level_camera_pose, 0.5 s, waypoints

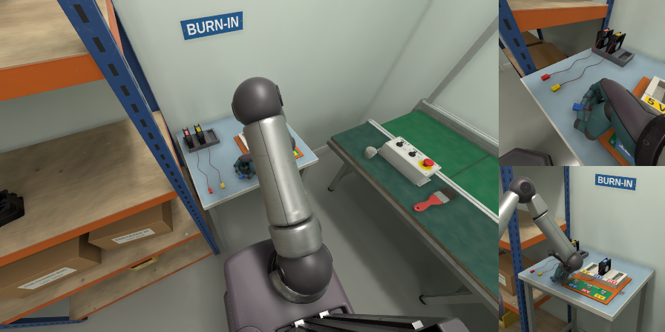R -32 699 459, -32 85 -42, -81 0 59, 2, tips 18 33 106, 18 57 108, 7 44 70, -9 40 61, -21 39 56. Base. Camera 707, 0 80 59, 100 0 0
R492675365468585458419500559002t500500500i500500500m500500500r500500500l500500500 B500500500

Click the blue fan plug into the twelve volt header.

R492670365468585457419500559000t500502499i501497498m500500499l500501499
